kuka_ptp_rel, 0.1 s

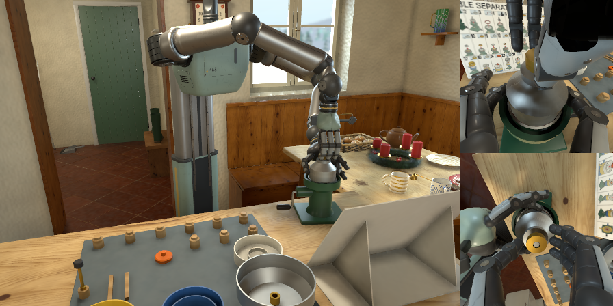R joints 105 -17 -132 59 -57 33 -153, 593 85 240, 3 -3 -100, 81 -58 4, 44, tips 0 -32 145, 23 30 146, 0 30 147, -23 30 146. L joints 55 51 -105 101 21 -6 152, 588 86 172, 66 -68 -33, -72 -70 1, 84, tips 0 52 145, 23 -78 145, 0 -49 147, -23 -78 145. Torso joints 925. Base. Camera 1231 -857 607, -74 60 -31, 63 77 -2

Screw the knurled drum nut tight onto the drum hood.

R: PTP_REL {A1 -0.12, A2 -0.09, A3 0.10, A4 -0.27, A5 -0.29, A6 0.04, A7 0.61}
R: GRIP(42.9)
R: SET_thumb({thumb_x 0.0, thumb_y 1.5, thumb_z 0.0})
R: SET_middle({middle_x 0.0, middle_y -1.5, middle_z 0.8})
L: GRIP(69.0)
